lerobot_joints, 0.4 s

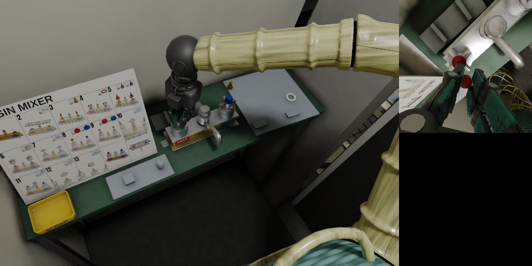R joints 151 18 48 109 -36 -66 106, 609 9 163, 1 0 -100, -76 -65 -1, 16. Torso joints 462. Base. Camera 147 155 832, 50 -22 -84, -29 -95 8
{"j1.pos": 150.7, "j2.pos": 17.9, "j3.pos": 47.6, "j4.pos": 108.9, "j5.pos": -36.4, "j6.pos": -66.5, "j7.pos": 105.5, "grip.pos": 14, "t1.pos": 461.7, "forward.pos": 0.0, "left.pos": 0.0, "turn_left.pos": 0.0}

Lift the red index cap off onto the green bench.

{"j1.pos": 153.9, "j2.pos": 16.4, "j3.pos": 45.6, "j4.pos": 116.3, "j5.pos": -34.3, "j6.pos": -59.7, "j7.pos": 118.8, "grip.pos": 7, "t1.pos": 461.5, "forward.pos": 0.0, "left.pos": 0.0, "turn_left.pos": 0.0}
